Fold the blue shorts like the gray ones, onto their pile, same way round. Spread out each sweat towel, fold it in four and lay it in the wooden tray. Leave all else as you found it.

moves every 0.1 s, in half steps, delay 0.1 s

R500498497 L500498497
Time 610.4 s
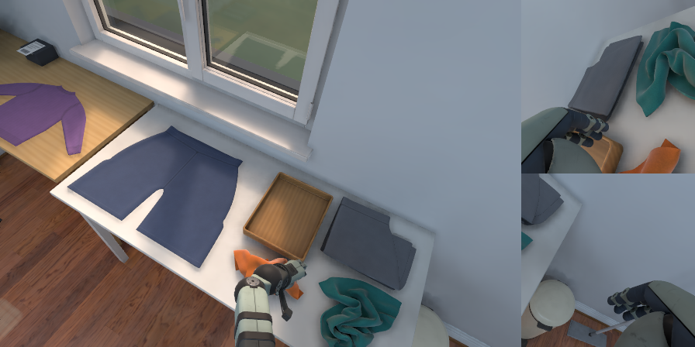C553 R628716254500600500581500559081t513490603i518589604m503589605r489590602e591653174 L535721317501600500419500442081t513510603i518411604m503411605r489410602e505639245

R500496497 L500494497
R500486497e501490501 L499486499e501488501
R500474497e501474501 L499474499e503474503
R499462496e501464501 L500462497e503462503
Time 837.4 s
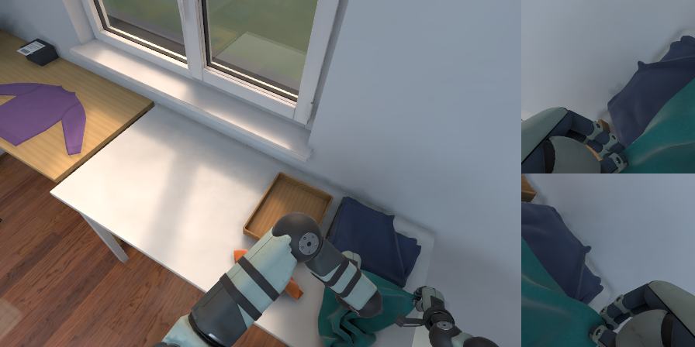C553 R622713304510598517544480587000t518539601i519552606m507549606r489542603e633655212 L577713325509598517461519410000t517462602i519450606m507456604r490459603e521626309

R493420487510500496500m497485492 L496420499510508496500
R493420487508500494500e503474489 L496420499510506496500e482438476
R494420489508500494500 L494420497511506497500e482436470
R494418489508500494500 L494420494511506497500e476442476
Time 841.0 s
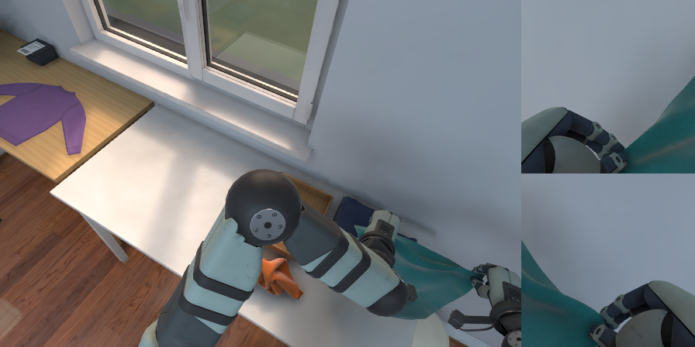C553 R620650299521591537541458581000t518540601i519552607m508549606r489542603e633618204 L576650324521591537450542424000t517462602i519449606m507456604r490459603e502577296

hold
hold
hold
hold
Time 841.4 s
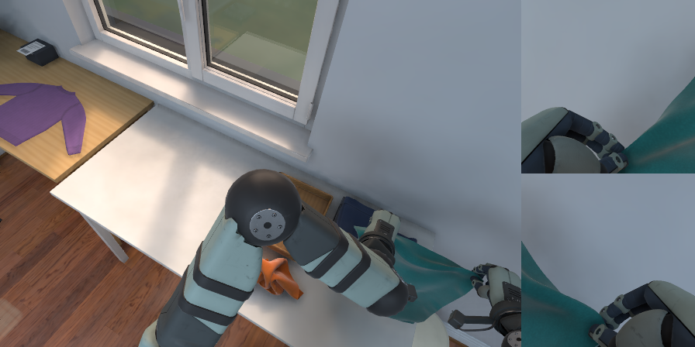C553 R620650299521591537541458581000t518540601i519552607m508549606r489542603e633618204 L576650324521591537450542424000t517462602i519449606m507456604r490459603e502577296

hold
hold
hold
hold
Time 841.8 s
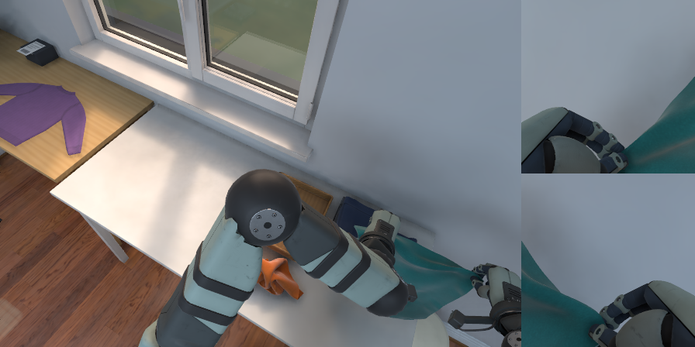C553 R620650299521591537541458581000t518540601i519552607m508549606r489542603e633618204 L576650324521591537450542424000t517462602i519449606m507456604r490459603e502577296

hold
hold
hold
hold
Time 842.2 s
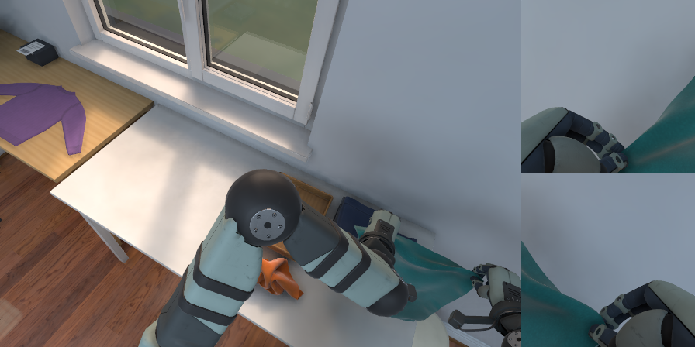C553 R620650299521591537541458581000t518540601i519552607m508549606r489542603e633618204 L576650324521591537450542424000t517462602i519449606m507456604r490459603e502577296

hold
hold
hold
R496484504 L496484504
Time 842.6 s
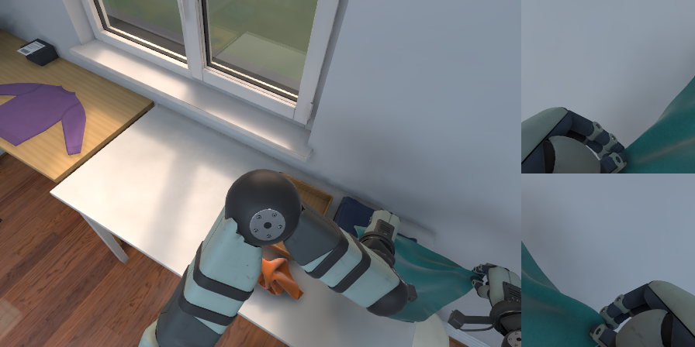C553 R620650299521591537541458581000t518540601i519552607m508549606r489542603e633618204 L576650324521591537450542424000t517462602i519449606m507456604r490459603e502577296

R494468511501500499500e493476513 L494470511501500499500
R493454518503502497500e490464516 L494454520503498497500
R494446525503502497500e487458518 L494446525504500499500
R496452533503500497500e486462523 L494452534504500499500
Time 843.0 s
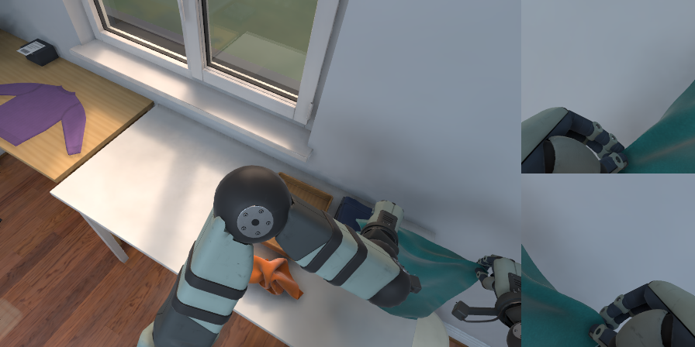C553 R620644302522590538541456580000t518540601i519552607m508549606r489542603e631613206 L576643328522590538451544425000t517462602i519449606m507456604r490459603e498576296

R499462541504500496500e487474530 L496466541503500497500
R501476547506502497500 L500478548503502497500
R503484551 L503484551503502497500
R503488554503502497500 L504488555504502499500
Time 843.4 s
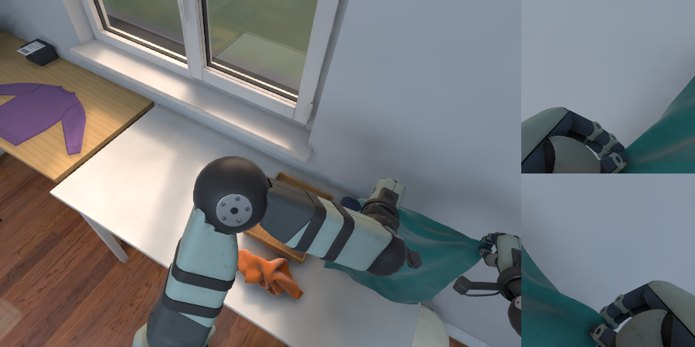C553 R621636311524588540541453579000t518540601i519552607m508549606r489542603e629607212 L576636337524589540451546426000t517462602i519449606m507456604r490459603e493575299

R504490555504502496500 L504490558504502499500
R507490558 L504490561503502497500
R509490562504502499500 L506490565503502497500
R510490566504502499500 L509494571503502497500
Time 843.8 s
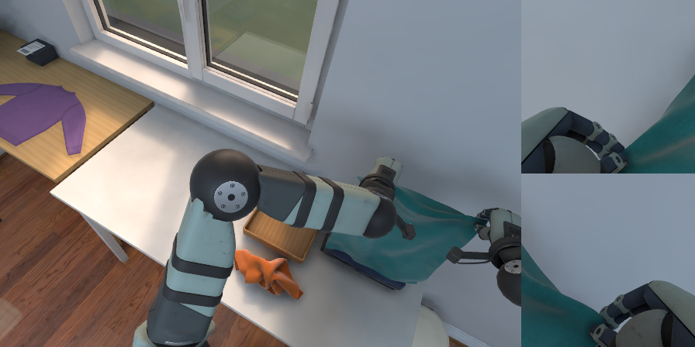C553 R623634324526587541541451577000t518540601i519552607m508549606r489542603e626606221 L578634350525587542450549428000t517462602i519449606m507456604r490459603e491578303

R513492569503502497500 L511494574503504497500
R514494574504502496500 L513494578503504497500
R514494576506502497500e473512561 L513496581504502499500e514538531
R516496572504502499500e470516561 L514496576504502499500
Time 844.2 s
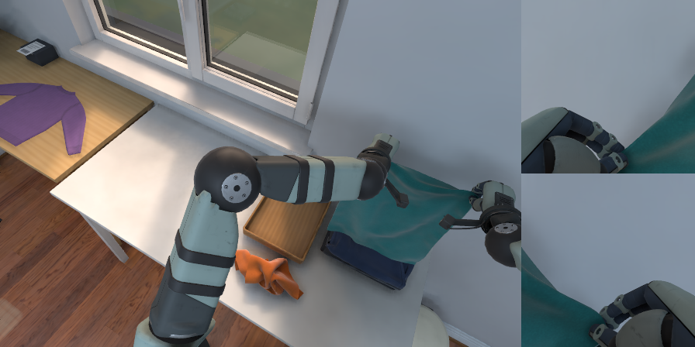C553 R626633340528586543541449576000t518540601i519552607m508549606r489542603e621606232 L581633367527586543450551430000t517462602i519449606m507456604r490459603e491583309

R514496565504502499500 L514496571503502497500
R511498551 L511498557503502497500
R507496535503502497500 L507498538
R503496517 L503496517
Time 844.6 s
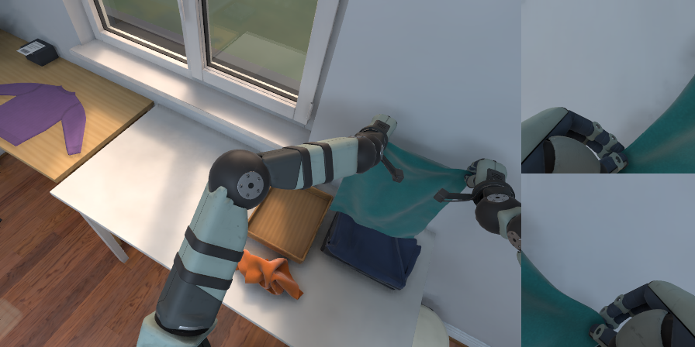C553 R629633354529585544542448574000t518540601i519552607m508550606r489542603e615608243 L584633382529585544449552432000t517462602i519449606m507456604r490459603e494590313

L500496503501500499500
hold
hold
hold
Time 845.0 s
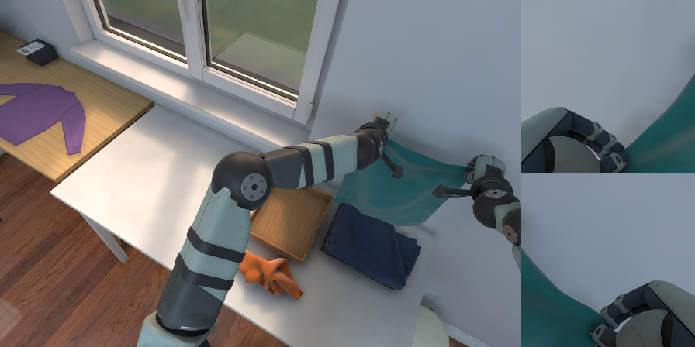C553 R630633355530585544542447574000t518540601i519552607m508550606r489542603e613608246 L585633384529585545449553432000t517462602i519449606m507456604r490459603e496592314

hold
hold
L499498496
hold
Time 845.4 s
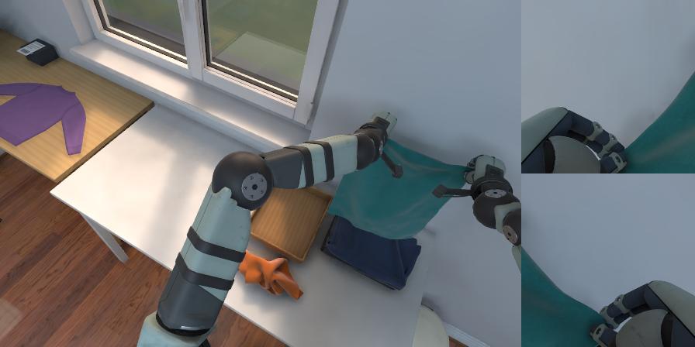C553 R630633355530585544542447574000t518540601i519552607m508550606r489542603e613608246 L585633384529585545450553432000t517462602i519449606m507456604r490459603e496592314

hold
hold
hold
hold
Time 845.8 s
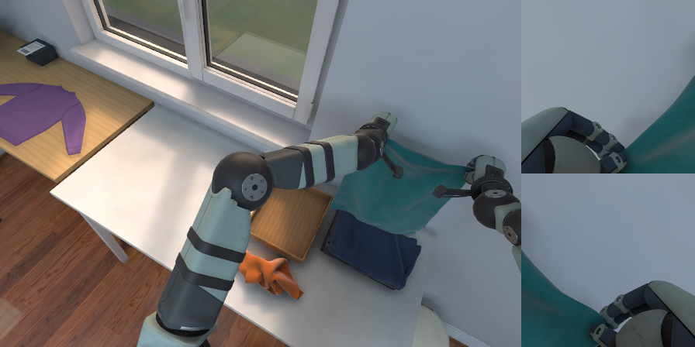C553 R630633355530585544542447574000t518540601i519552607m508550606r489542603e613608246 L585633384529585545450553432000t517462602i519449606m507456604r490459603e496592314

B500504500
B500510500
B500517501
B500524501
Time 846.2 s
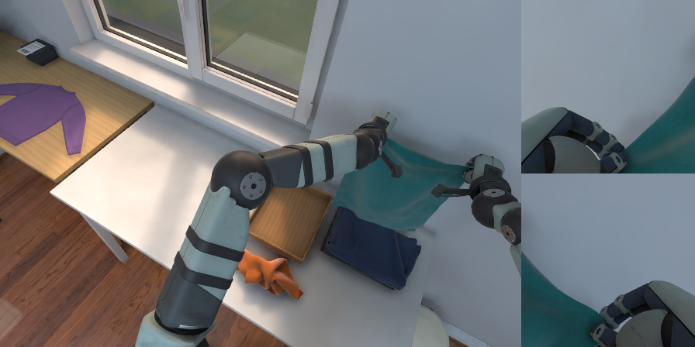C553 R628633356529585544542447573000t518540601i519552607m508550606r489542603e611608247 L584633384529585545449553432000t517462602i519449606m507456604r490459603e494592315

B500531502
B500537502
R494498500 B501543502
B501547502
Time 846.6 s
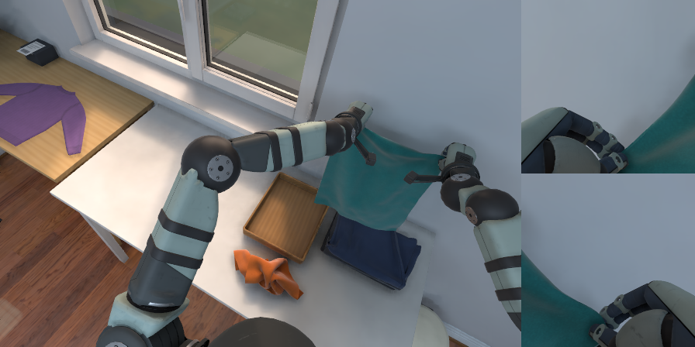C553 R615633365529585544541447574000t518540601i519552607m508550606r489542603e600608254 L570633393529585545450553432000t517462602i519449606m507456604r490459603e483592322

B500552502
B500556502
L494498497 B501560503
B501563503
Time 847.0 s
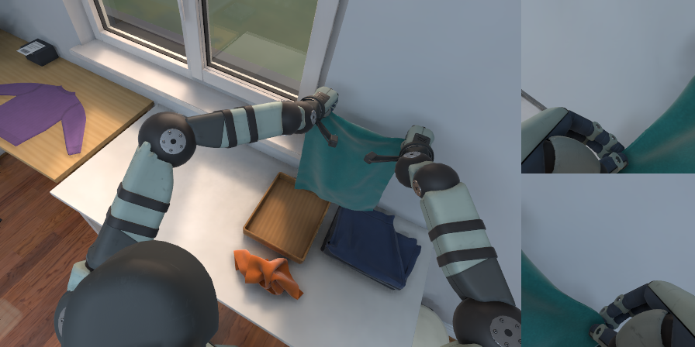C553 R595633378529585545541447574000t518540601i519552607m508550606r489542603e582608267 L550633406528585545450553431000t517462602i519449606m507456604r490459603e464592334

B500565503
B500567503
B500568503
B501569503
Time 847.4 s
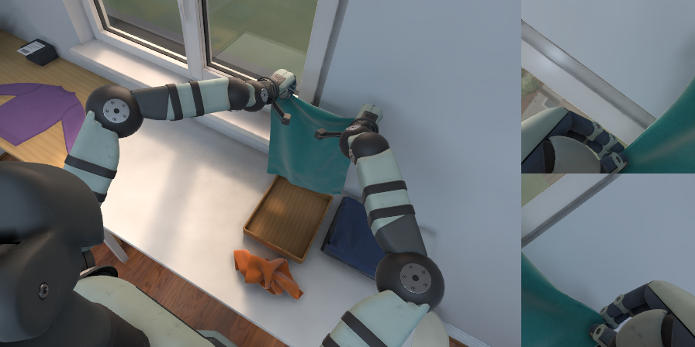C553 R570633395529585545540447575000t518540601i519552607m508549606r489542603e558608283 L524633422528585545451553431000t517462602i519449606m507456604r490459603e440592349

B501567503
B500565503
B500564503
B501561503
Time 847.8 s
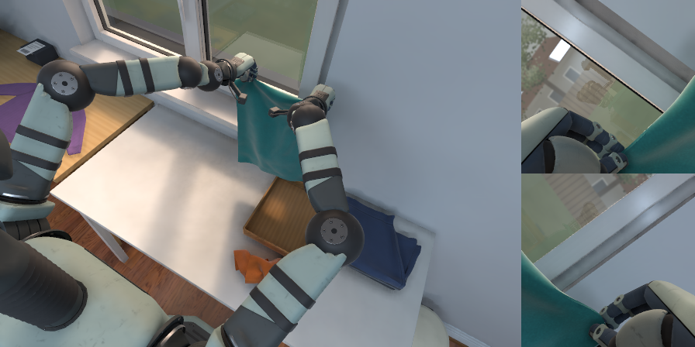C553 R543633412528585545540447575000t518540601i519553607m508549606r489542603e533608299 L498633439528585545452553430000t517462602i519449606m507456604r490459603e414592364

B501557503
B500554503
B500550502
B500545502
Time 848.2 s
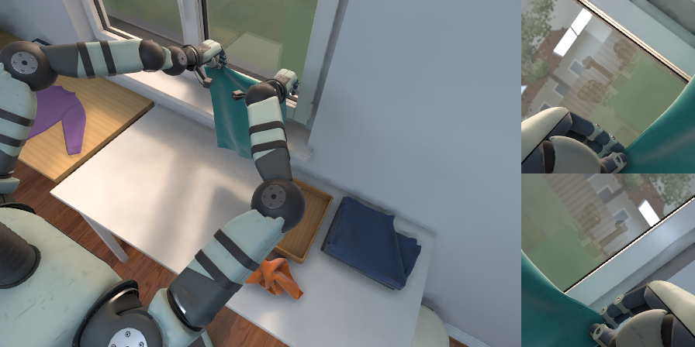C553 R521633426528585545539447575000t518540601i519553607m508549606r489542603e511608314 L476633452527585546452553430000t517462602i519449606m507456604r490459603e392592378

B500539502
B500533502
B501526501
B501520501
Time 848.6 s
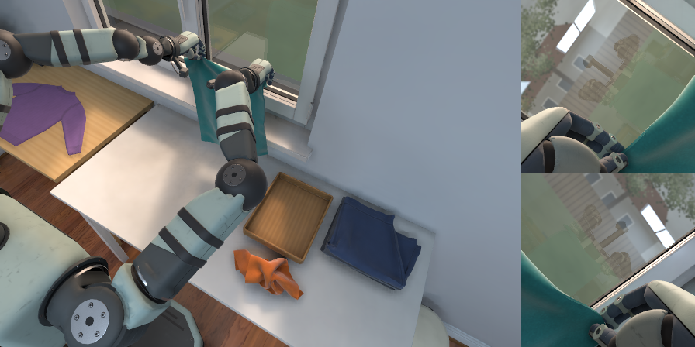C553 R506633435528585545538447575000t518540601i519553607m508549606r489542603e496608323 L460633461527585546453553430000t517462602i519449606m507456604r490459603e376592387

B500513500
B500506500
hold
hold
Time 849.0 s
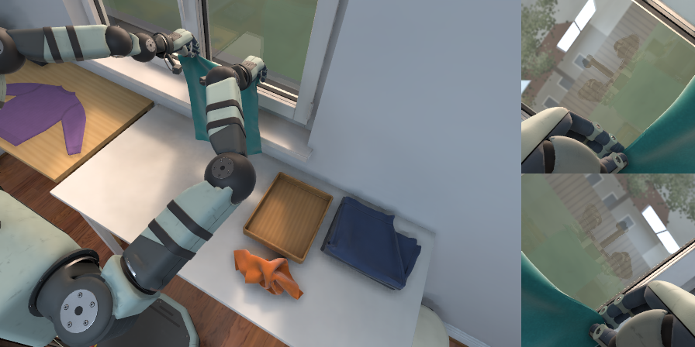C553 R502633438528585545538447576000t518540601i519553607m508549606r489542603e491608327 L457633464527585546453553430000t517462602i519449606m507456604r490459603e371592390

hold
hold
hold
hold
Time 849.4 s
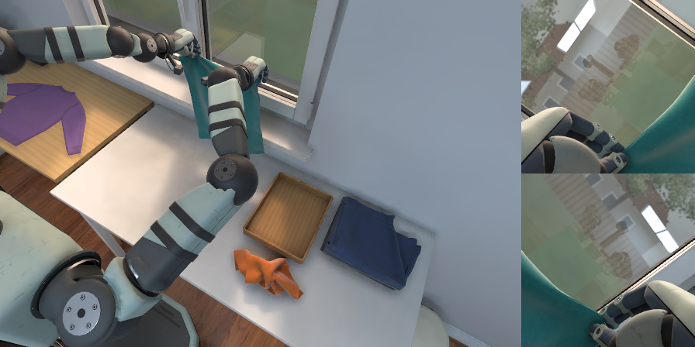C553 R503633437528585546539447575000t518540601i519553607m508549606r489542603e491608327 L457633463527585546453553430000t517462602i519449606m507456604r490459603e371592390

hold
hold
hold
hold
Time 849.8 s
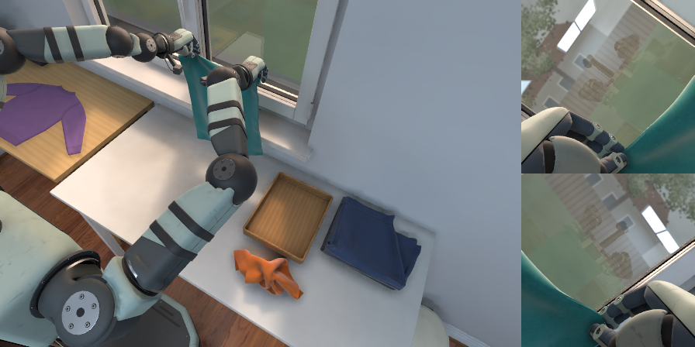C553 R503633437528585545539447575000t518540601i519553607m508549606r489542603e491608327 L457633463527585546453553430000t517462602i519449606m507456604r490459603e371592390

hold
hold
hold
hold
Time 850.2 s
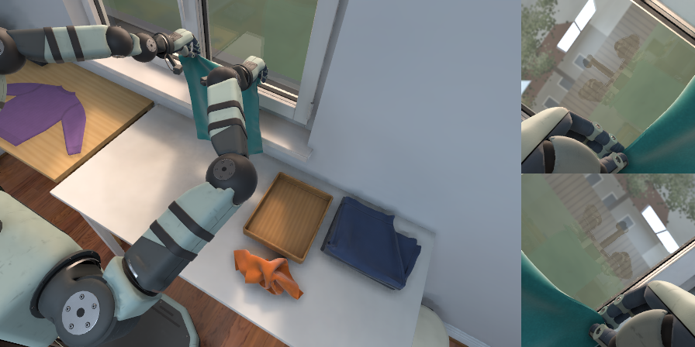C553 R503633437528585545539447575000t518540601i519553607m508549606r489542603e491608327 L457633463527585546453553430000t517462602i519449606m507456604r490459603e371592390

hold
hold
hold
hold
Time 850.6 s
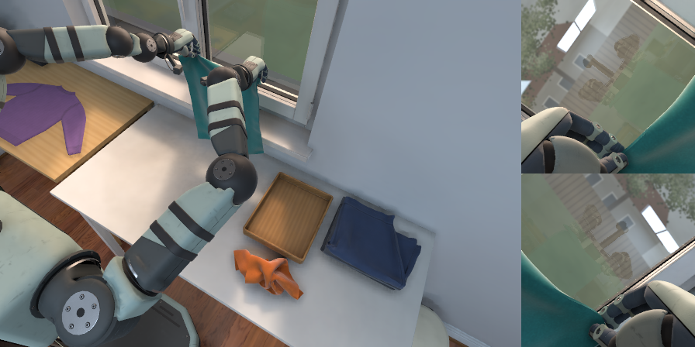C553 R503633437528585545539447575000t518540601i519553607m508549606r489542603e491608327 L457633463527585546453553430000t517462602i519449606m507456604r490459603e371592390

hold
hold
hold
hold
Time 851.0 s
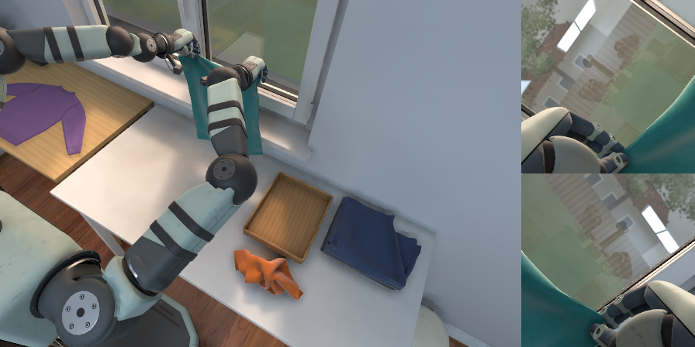C553 R503633437528585545539447575000t518540601i519553607m508549606r489542603e491608327 L457633463527585546453553430000t517462602i519449606m507456604r490459603e371592390

hold
hold
hold
hold
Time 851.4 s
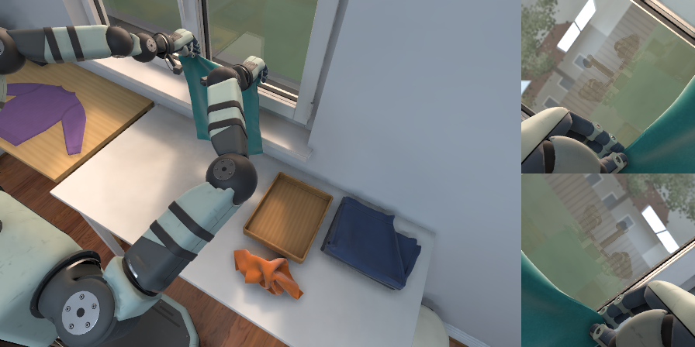C553 R503633437528585545539447575000t518540601i519553607m508549606r489542603e491608327 L457633463527585546453553430000t517462602i519449606m507456604r490459603e371592390

hold
hold
hold
hold
R500510497 L499506499
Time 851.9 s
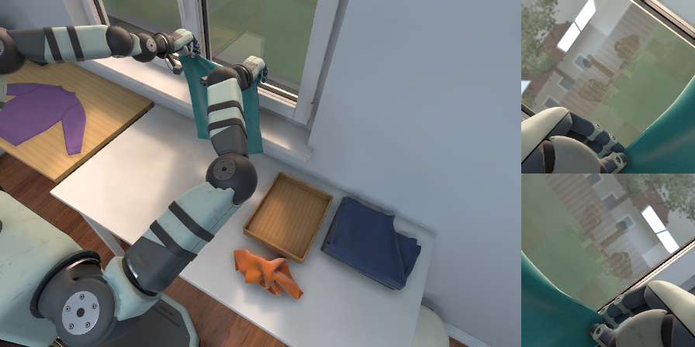C553 R503633437528585545539447575000t518540601i519553607m508549606r489542603e491608327 L457633463527585546453553430000t517462602i519449606m507456604r490459603e371592390

R501522499 L501516499
R504538501499500501500 L504530501499500501500
R506546503 L504538501
R504556501 L504542501499500501500
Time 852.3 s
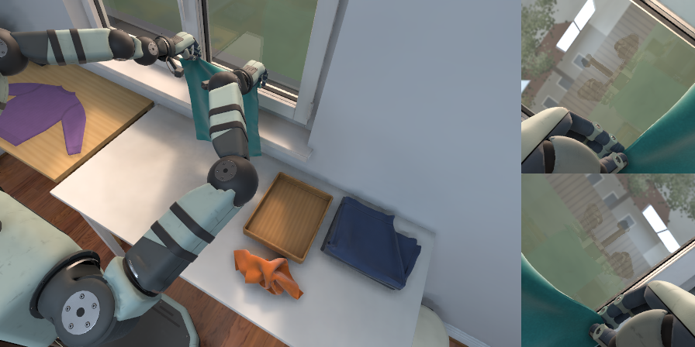C553 R504638438527585545539447576000t518540601i519553607m508549606r489542603e492610327 L458637464527585545452553429000t517462602i519449606m507456604r490459603e372593391

R504558499499498501500 L503546500
R503558497 L503546497499500501500
R500556497499500501500 L501546496
R500556497499500501500 L500546497
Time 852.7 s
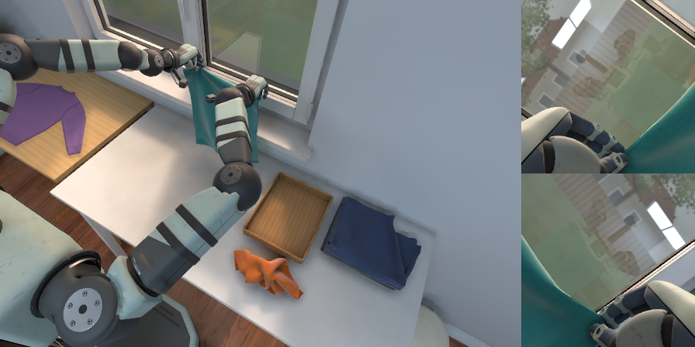C553 R505650438526586544539449577000t518540601i519553607m508549606r489542603e494615327 L459647464526586544452551429000t517462602i519449606m507456604r490459603e374597393

R499550496e504532507 L497548497497500500500
R494550489e508532500 L493546490
R487548479e513528493 L489546480
R482544467500500500500 L482544467
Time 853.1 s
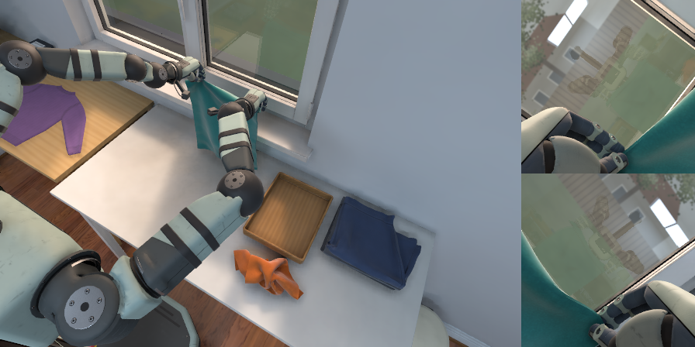C553 R505662438525586544539450577000t518540601i519552607m508549606r489542603e495621327 L459657464525587543452550428000t517462602i519449606m507456604r490459603e375602394

R476542459 L476542459
R475536458 L473536456
R475532458 L473534456
R475532458 L473534456
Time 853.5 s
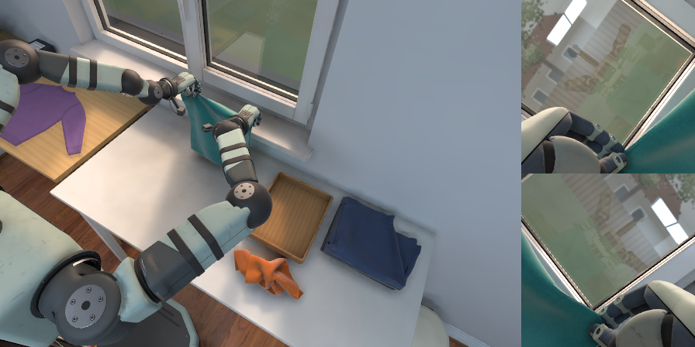C553 R501671430525586544539449577000t518540601i519552607m508549606r489542603e499624323 L455666456526586543452550428000t517462602i519449606m507456604r490459603e372602396

R476532459 L473534456e489508508
R475532460499500501500 L475534458e492512508
R475532460 L475536458499500501500e496512507
R477534460497500500500 L475538458e499514507
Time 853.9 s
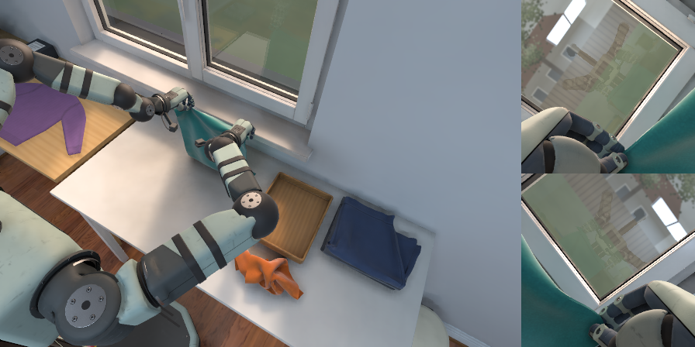C553 R496679422525586544539450577000t518540601i519552607m508549606r489542603e503626319 L449674447526586543452550428000t517462602i519449606m507456604r490459603e369602397

R476536462 L476538459499500501500
R477536463e507522490 L477538460499500501500
R477536463499500501500 L476540462499500501500
R477536463 L477540460499500501500
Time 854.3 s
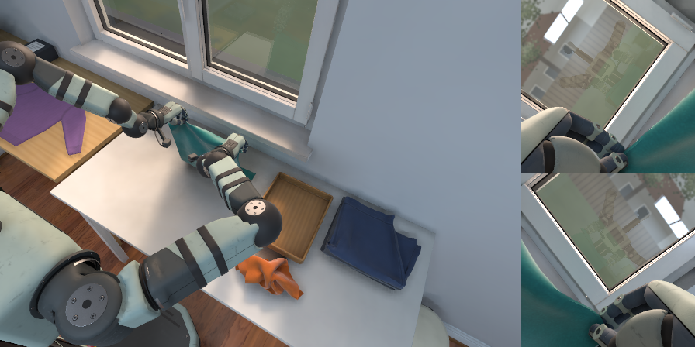C553 R491687414525587542539451578000t518540601i519552607m508549606r489542603e505630316 L444683439525587542452549427000t517462602i519449606m507456604r490459603e368605398

R477538463499500501500 L477540460
R479540462 L477540460499500501500
R479536465 L477538463
R486520477 L486522477
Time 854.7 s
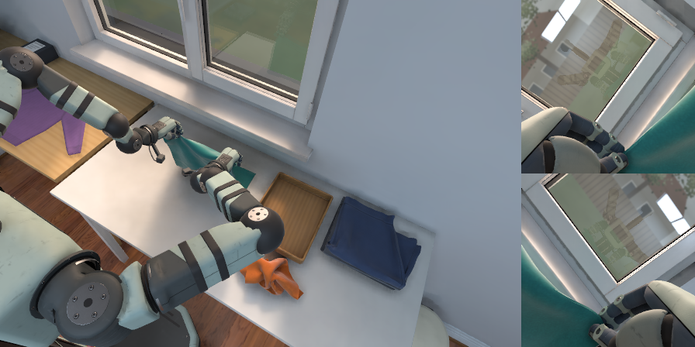C553 R486695406524588541540452578000t518540601i519552607m508549606r489542603e506633314 L440692431524588541451548427000t517462602i519449606m507456604r490459603e369609400

R493506490 L494508489
hold
L499498499
hold
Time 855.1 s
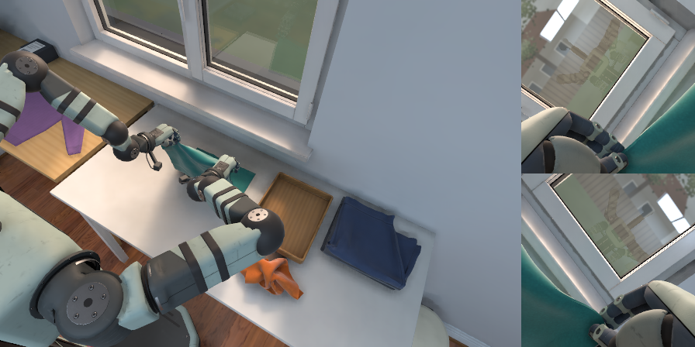C553 R485698403524588541540452578000t518540601i519552607m508549606r489542603e506633314 L438695428524588541451548427000t517462602i519449606m507456604r490459603e370611400

hold
R493508490499500501500 L493508487
R484524476 L484526473499500501500
R479536465497500500500 L479538462
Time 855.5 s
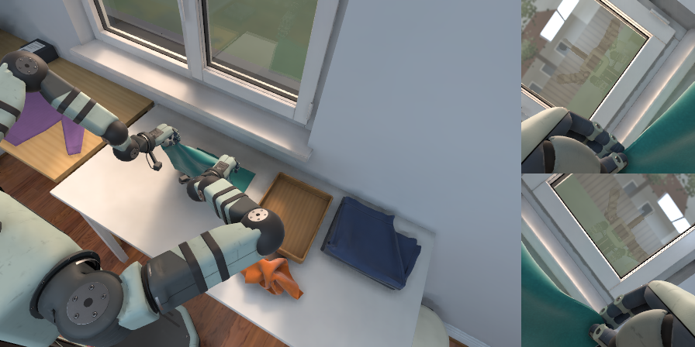C553 R484699403524588541540453578000t518540601i519552607m508549606r489542603e506634314 L437696427524588541451547427000t517462602i519449606m507456604r490459603e370611400

R477538463 L477540460499500501500
R477540463499498501500 L476542459
R477538463499498501500 L477540460497500500500
R476538465499500501500 L477540460
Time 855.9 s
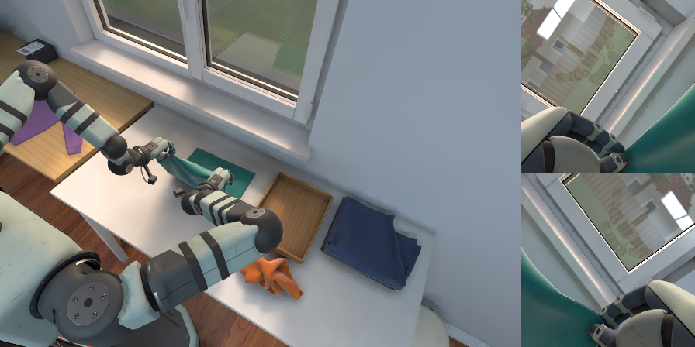C553 R480707395523589540540454579000t518540601i519552607m508549606r489542603e505634316 L433704419523589540451546426000t517462602i519449606m507456604r490459603e371620402

R477538463 L477540460499500501500
R477538463497500500500 L477542460497500503500
R479538465497500500500 L477542460
R479540465497500503500 L477540460
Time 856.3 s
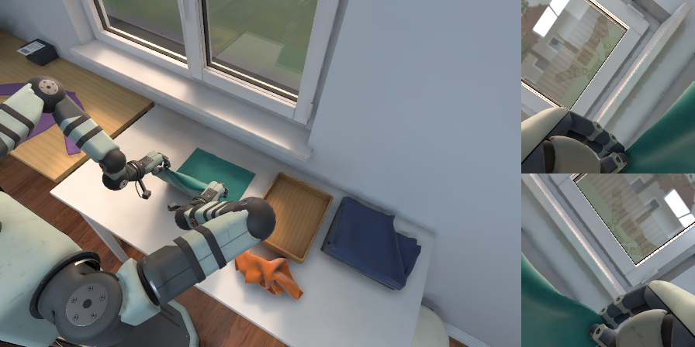C553 R475716388522590539540455580000t518540601i519552607m508549606r489542603e501633321 L428714411522590538450544425000t517462602i519449606m507456604r490459603e370632404

R477540463 L476540459499500501500
R479538462497500500500 L476540459
R479538462 L477540460497500500500
R479540462 L479540459
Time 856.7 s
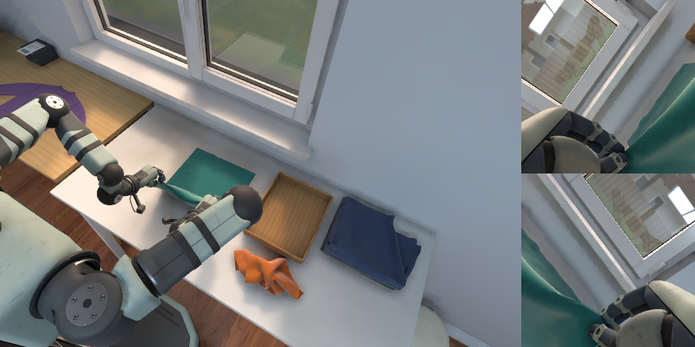C553 R471724380521590537541457581000t518540601i519552607m508549606r489542603e495635329 L423723404521590537450543425000t517462602i519449606m507456604r490459603e366645404

R479538465499500501500 L479540459
R479538465 L477542460499500501500
R479538462 L477540460
R479538462 L479540459i497530484
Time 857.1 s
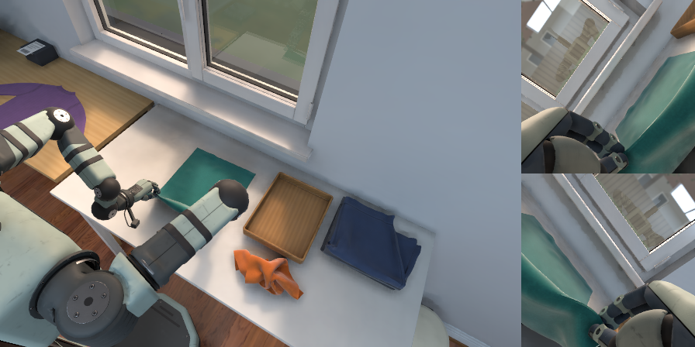C553 R467733372521591536541459581000t518540601i519552607m508549606r489542603e487640336 L419732395521591536450542424000t517462602i519449606m507456604r490459603e366655402

R479536465 L477538460
R477536463497500500500 L477538460499502501500
R479536462496500501500 L476538459497502503500
R480534463497500503500 L479534459496500501500
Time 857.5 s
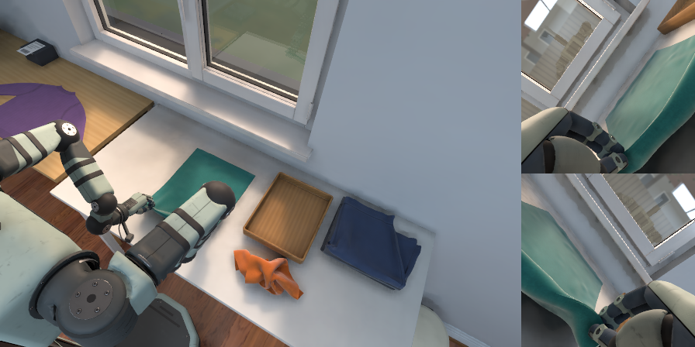C553 R462741365521591535541459581000t518540601i519552607m508549606r489542603e481648339 L414741387521591535450541424000t517462602i518449606m507456604r490459603e368663398

R480528466497500503500 L480532463496500501500
R483522472496500501500 L483526472
R489516480 L486518477499500501500
R493510487 L493510484
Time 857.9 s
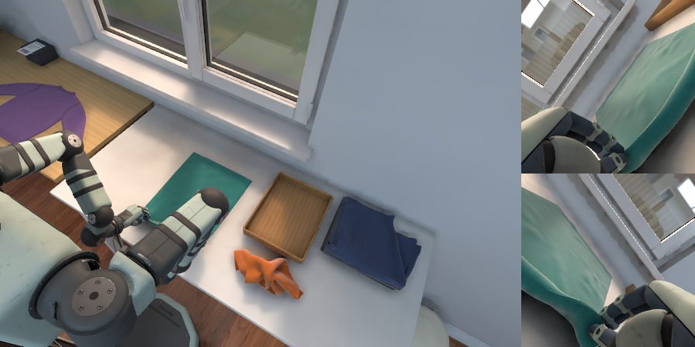C553 R458748358519592533542462582000t518540601i519552607m508549606r489542603e477655340 L410748380520592533449538423000t517462602i518449606m507456604r490459603e369669395

L497504494
hold
R500500497
Ri497471486 Li498528485
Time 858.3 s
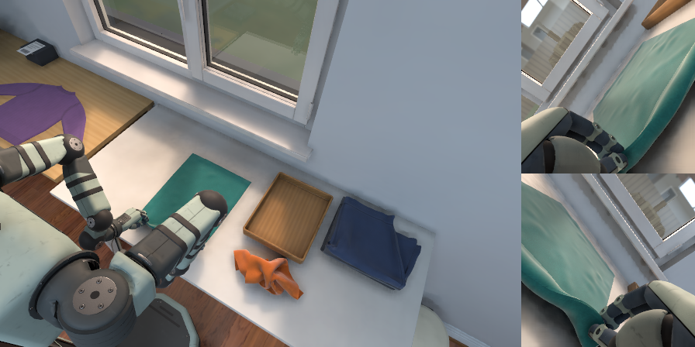C553 R457749356519593533542462583000t518540601i519552607m508549606r489542603e477656340 L409749378519593533449538423000t517462602i518449606m507456604r490459603e369671394

Rt500528481i497472486m497485492 Lt502470481i498527487m498509495
Rt497514494i498481493m497490496r500503500 Lt499484493i498518493m497505498r500497500
R499498499t495494502i499494498m496498498r500508500 Lt497504501i499504498m497497500r500492500
Rt494489503i499498499m496501499 Lt496510502i500501499m498494501
Rt493488503i498497498m497501498r500506500 Lt496511502m499494501r500493500
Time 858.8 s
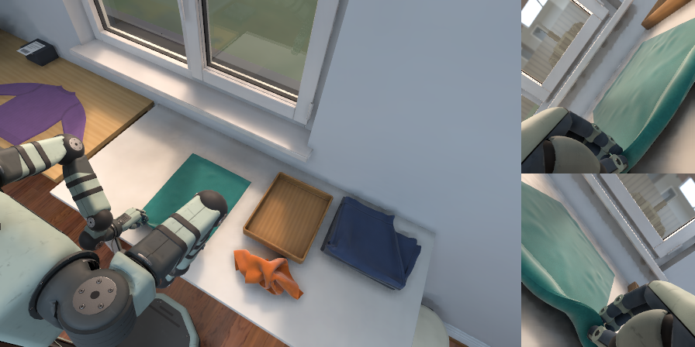C553 R457749356519593533542462583001t517537603i519552607m505549606r489546602e477656340 L409749378519593532449538423000t515464603i517449606m504454605r490454602e369671394

Rt495490501m498502499 Lt497510502i501500499m500495501
Rt498495501m499501500 Lt499504501m500498501
Rt501500500i500501500 L500498497t500499500m500501500
Rt501499500i500504501m501504501r500504500 L500496497t501501500i500496501m500498500r500496500
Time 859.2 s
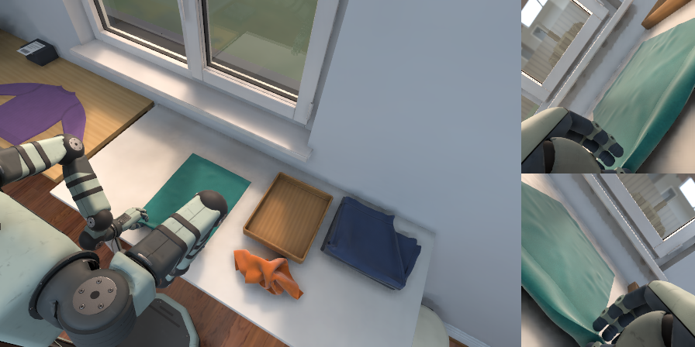C553 R457749356519593533542462583012t511526605i517549605m503550605r489550602e477656340 L409749378519593533449538423012t512474605i518450605m503449606r490449603e369671394

R499496499t501501499i500503500m501502500r500502500 Lt501500500i500498501m500499500r500498500
R499494499t500498500i500504500m501504500r500504500 L499496499t500503500i500496501m500497500r500497500
R500494497t500497500i500503500r500503500 L499494499t500503500i500497500m500497500r500498500
R500486497494500503500i500503500m500503500r500503500 L499486499494500503500
